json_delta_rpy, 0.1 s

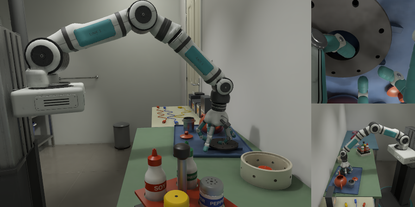R 682 -65 17, -7 14 -99, -40 90 15, 48, tips 0 -32 133, 111 -36 131, 18 26 133, -19 26 133, -113 -36 130. Base. Camera 182 -820 348, 30 94 -17, 95 -31 -4

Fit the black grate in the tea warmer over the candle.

{"arm": {"thumb": {"thumb_x": 0.0, "thumb_y": 1.5, "thumb_z": 0.0}, "middle": {"middle_x": -1.7, "middle_y": -1.4, "middle_z": 0.8}, "ring": {"ring_x": 1.3, "ring_y": -1.2, "ring_z": 0.5}}}
